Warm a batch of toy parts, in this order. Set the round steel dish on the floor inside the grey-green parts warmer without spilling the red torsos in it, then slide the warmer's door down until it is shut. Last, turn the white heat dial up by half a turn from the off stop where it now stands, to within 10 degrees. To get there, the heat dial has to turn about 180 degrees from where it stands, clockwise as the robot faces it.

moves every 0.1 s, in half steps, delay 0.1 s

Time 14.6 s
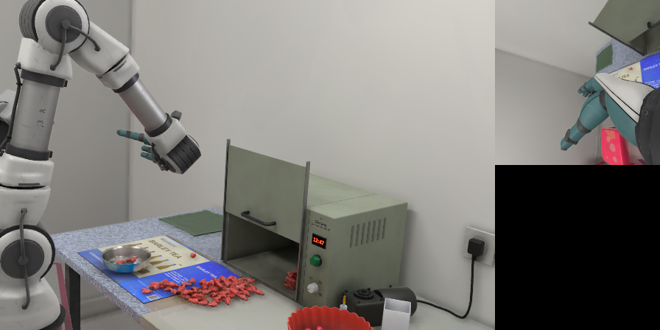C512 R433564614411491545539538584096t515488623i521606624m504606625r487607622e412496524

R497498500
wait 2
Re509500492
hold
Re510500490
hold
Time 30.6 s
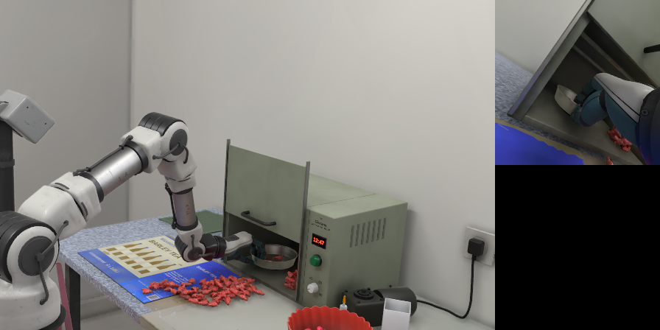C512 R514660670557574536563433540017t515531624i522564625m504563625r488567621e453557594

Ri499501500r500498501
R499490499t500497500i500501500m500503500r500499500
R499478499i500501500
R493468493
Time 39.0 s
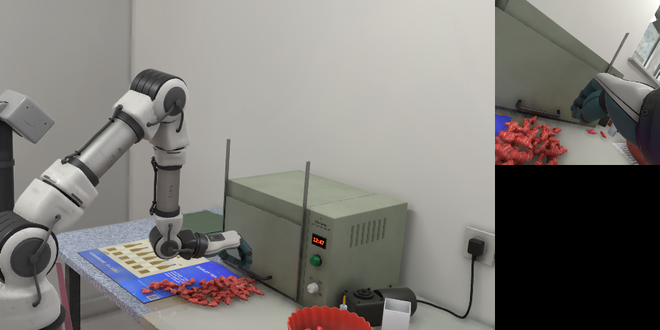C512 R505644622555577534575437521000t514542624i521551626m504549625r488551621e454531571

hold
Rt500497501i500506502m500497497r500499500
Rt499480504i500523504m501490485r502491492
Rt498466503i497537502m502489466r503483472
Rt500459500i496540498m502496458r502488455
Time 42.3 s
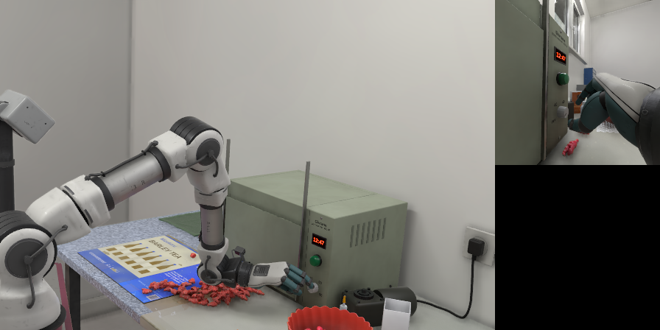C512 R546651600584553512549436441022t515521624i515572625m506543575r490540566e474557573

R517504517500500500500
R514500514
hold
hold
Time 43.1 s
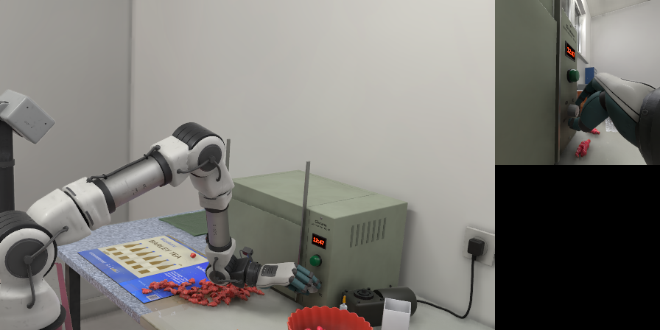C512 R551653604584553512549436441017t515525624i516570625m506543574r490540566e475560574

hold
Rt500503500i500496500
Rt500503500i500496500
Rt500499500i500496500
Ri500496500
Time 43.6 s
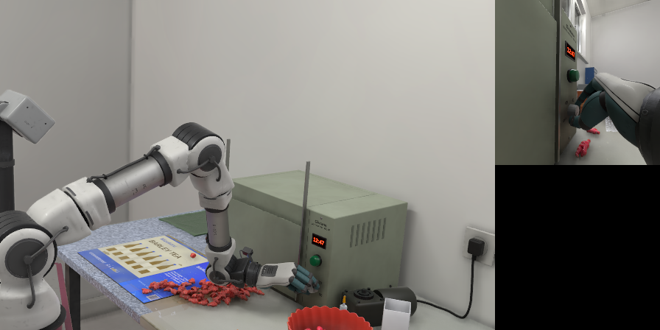C512 R550653604584553512549436441011t515528624i516564625m506543574r490540566e475560574

Rt500504499i500496499
Rt501516496i502486495m500500497r500500497
Rt502521494i503482493
Rm500500497r500500497
Rt502520493i503482493m500500497r500500497
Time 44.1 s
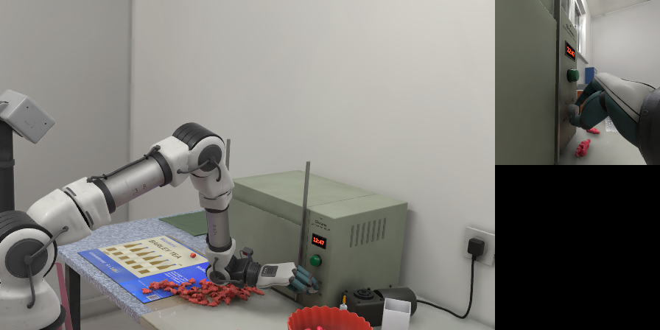C512 R551653604584553512549436441007t515530624i516562625m506544572r490540563e475560574

Rt502521493i503481493m500500497r500500497
Ri503480492m500500497r500500497
Rt502523492i503477491m500500497r500501497
Rt502521493i502480492
Rt501508498i501492498m500500501r500500501
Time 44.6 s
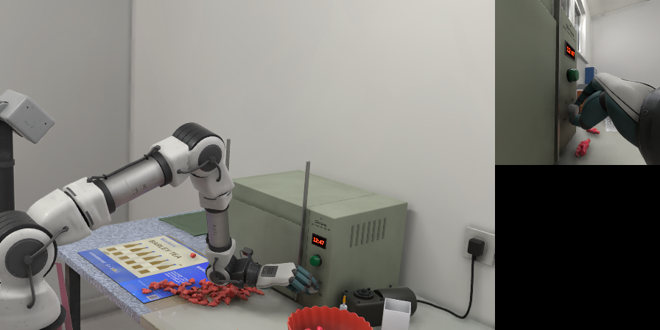C512 R551653604584553512549436441007t515530624i517561625m506544567r490541559e475560574

Rt500499500i500501500
Rt500497500i501503500
Rt500496500i500504500
Ri501503500
Ri500502500m500500501r500500501
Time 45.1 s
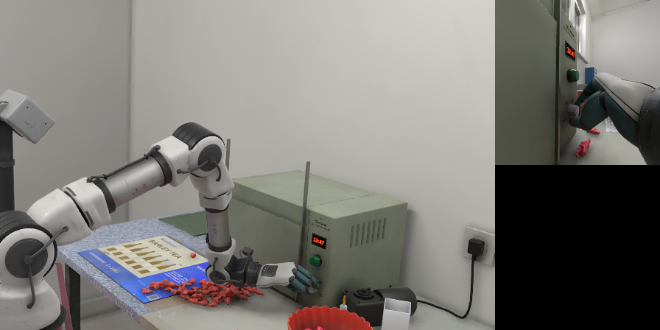C512 R551652604584553512549436441013t515526624i517565625m506544569r490540560e475560574

Ri499502500m500500502r500500503
Rt500499500m500500504r500500504
R497496500i499502500m500500502r500500504
R496494501i499501500m500500502
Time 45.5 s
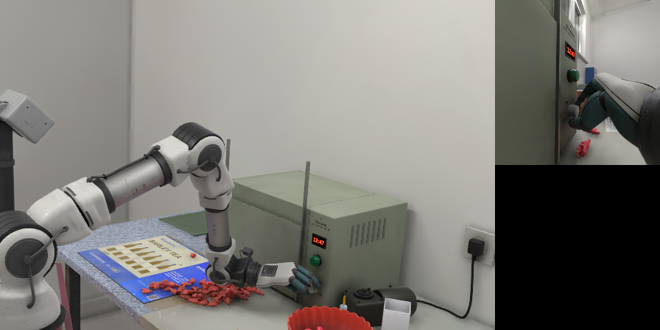C512 R550653604584553512549436441016t515525624i516568625m506544572r490540564e475560574

Rm500500502
Rr500500501
Rt501504500i500496500
Rt500504500m500500501
Rt500504500i500496500
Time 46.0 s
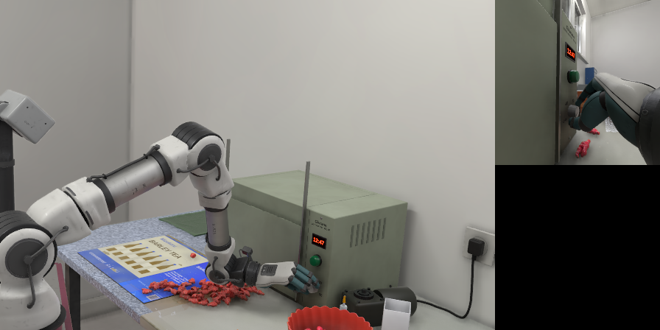C512 R550652604584553512549436441015t515526624i515568625m506543574r490540566e475559574

Rt500504500i500496500
Rt500499500i500496500
Ri500495500
Rt501514496i502487496m500500499r500500499
R499498501t503530489i505473488m500500497r500500497
Rt505542480i508462478
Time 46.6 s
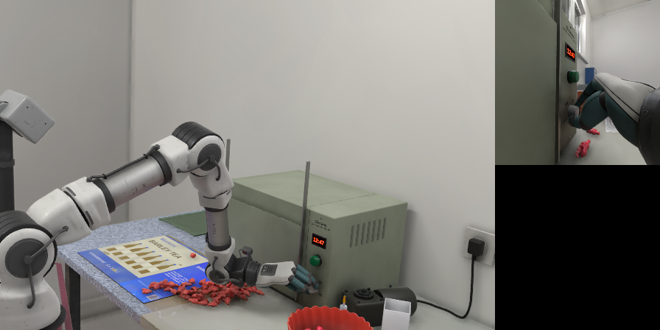C512 R550652604584553512549436441008t515529624i516562625m506543574r490540565e475559574

Rt505540480m500500497r500500497
Rt505540480i508462478m500500497r500500497
Rm500500497
Ri508461477m500500497r500500497
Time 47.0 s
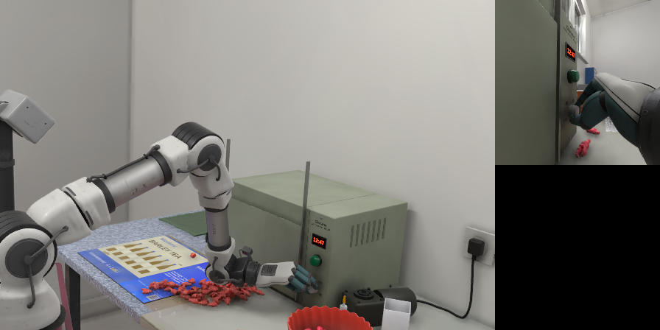C512 R550652604584553512549436441007t515531624i515562625m506544570r490540561e475559574

hold
R499494499507500504500m500500497r500501497
R499494499515498507500
R500494497525496512500m500500497r500501498
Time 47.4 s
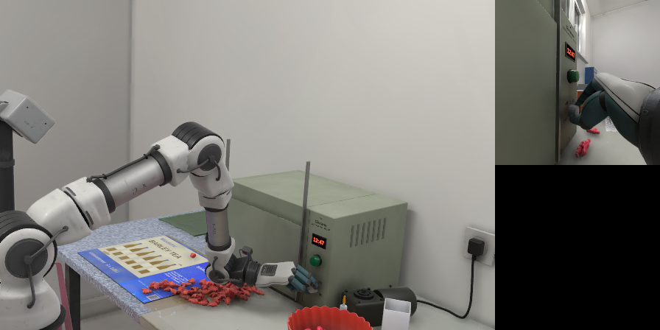C512 R550652604583554513550437440007t515531624i516562625m507544567r490541559e475559574

R501494496529494516500
R500494494535494519500
R499494496537494518500t508541479i508463478m500501498r500501499
R499496496538494516500
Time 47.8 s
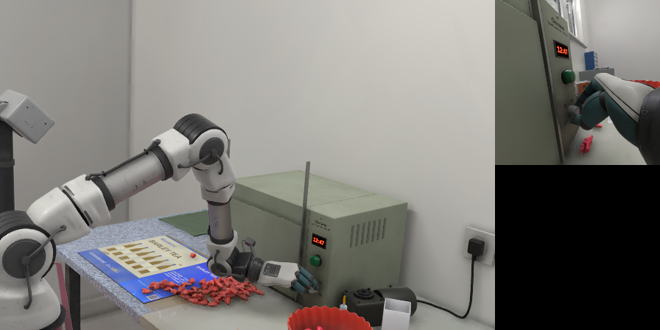C512 R551652604577558527557456431007t512530624i516560625m507544564r490542557e477553566

R499496496537496518500i507464480m500501499r500501499
R499498496538496516500e518482447
R499498496537496515500t511542478e518488447
R497498497537498515500t511537483i506469485e518490449
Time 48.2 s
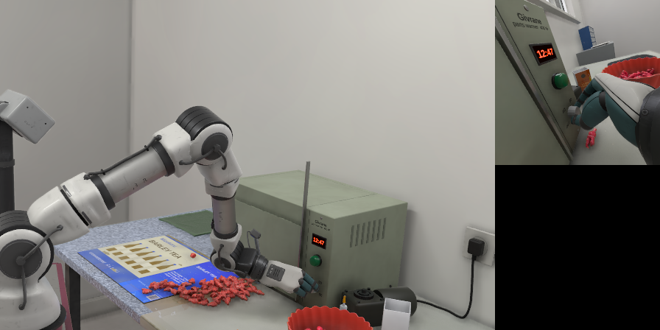C512 R551652604570556544562483424007t511530624i516560624m507545563r490543556e480548556

R497498497538498513500t510535484i505471486
R497498497538498513500t511539481i506467483
R497498497538500513500t512542478i508464480
R497498497538502513500
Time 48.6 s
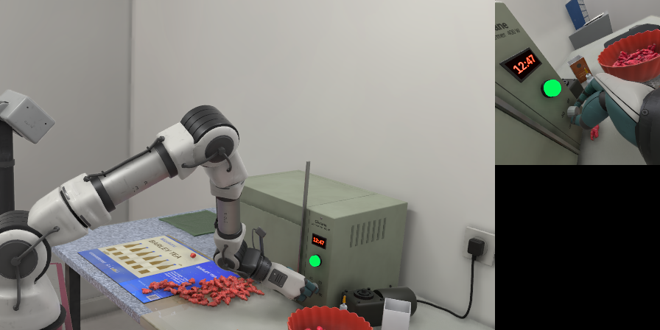C512 R551652604564549559563510423008t511530624i516560625m507545563r490543556e483547546

R497498497539502512500
R497500497539504512500i508464480
R497500497539504512500
R497500497539506512500
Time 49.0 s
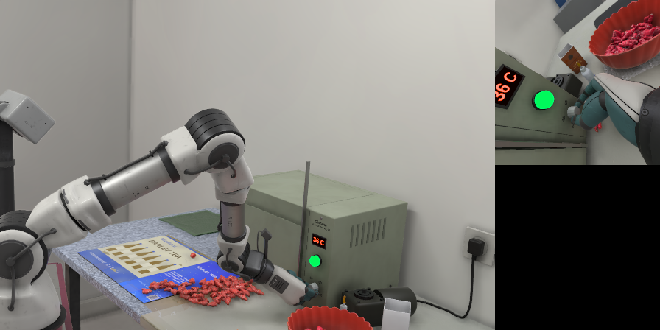C512 R551653603562537569559536428007t511530624i516560625m507545563r490543556e487548537

R497498500538508513500
R497500500537508512500t514542478
R497500500538508513500
R497498500538510513500
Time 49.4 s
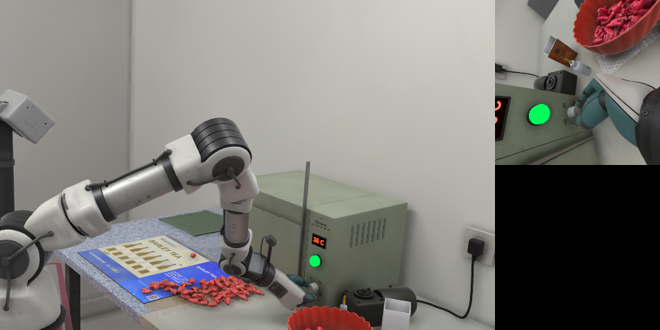C512 R551653603564523574551560438007t510531624i516560625m507545563r490543556e490551528

R497498500537512515500
R496498501535512513500
R496498501535512513500t516542478i508465481
R496498501535514516500e518538455
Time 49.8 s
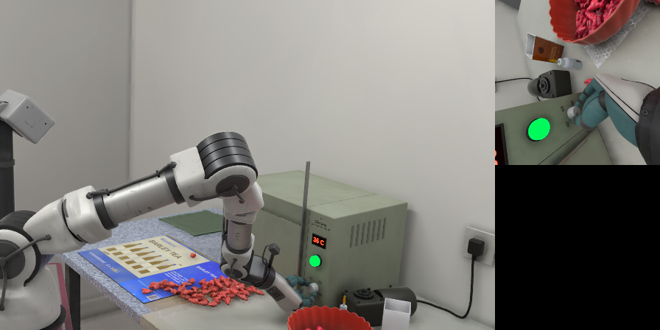C512 R550653603569509572537581454007t510531624i516561625m507545563r490543556e495558517

R496498501534514517500
R497498503534516517500
R497498503534516517500t517542477
R497498503532516519500
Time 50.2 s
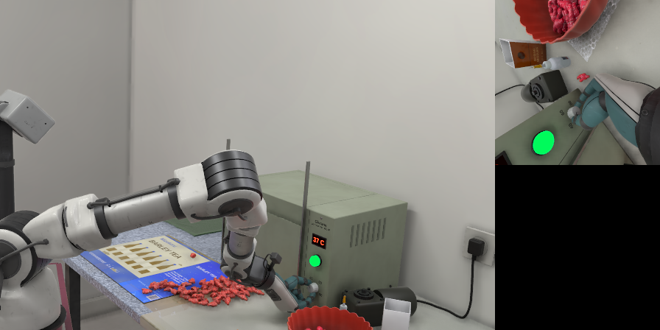C512 R550653604575503566524592469007t510531624i516561625m507545563r490543556e497563511

R497496503532516519500
R497496503531516520500
R499496501529516522500
R499496501529518522500
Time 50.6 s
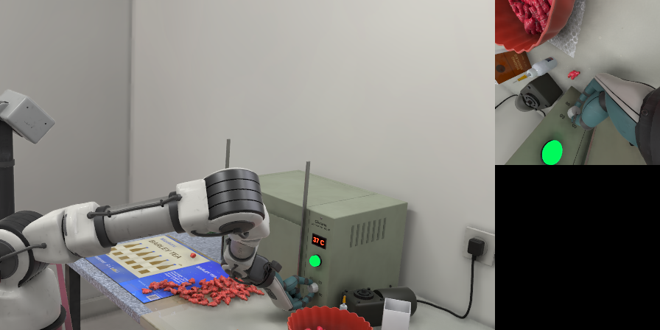C512 R550653604583500556506599492007t511532624i515561625m507545563r490543556e498570503

R499496501528518523500
R500496503528518526500t517541478
R500496503528516526500
R500496503528516526500
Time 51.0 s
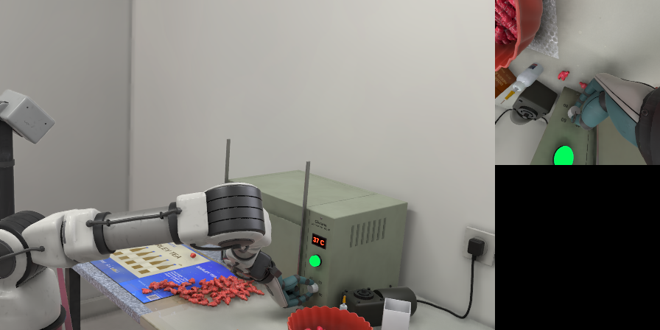C512 R550653604589504546489599512007t513532624i515562625m507545563r490543556e499575498

R501496499525516526500
R501496499525516529500
R503496500525514529500
R504496499524514530500
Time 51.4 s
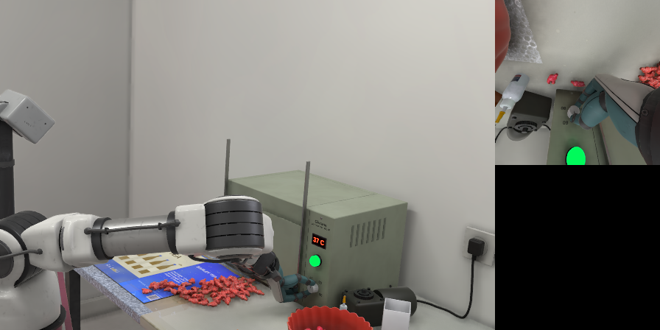C512 R549653605591513539474592530006t514532624i515561625m507545563r490543556e499578494

R503496497524514530500
R503498497524512530500
R503498497524512530500
R504498499524510533500
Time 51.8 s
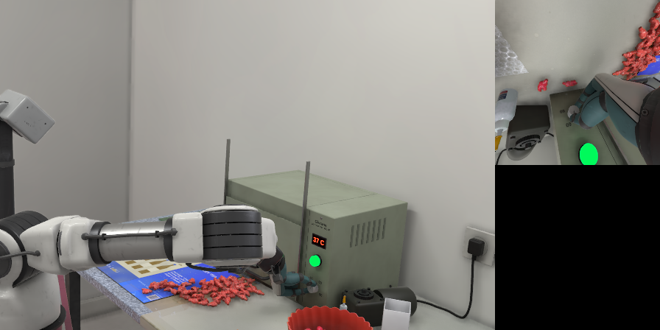C512 R549652605590525535460578548006t515532624i515561625m507545563r490543556e498580489

R506498497524510533500
R504498496524508533500e496508482
R503500497522506531500e496506484
R503500497521506533500e496504487
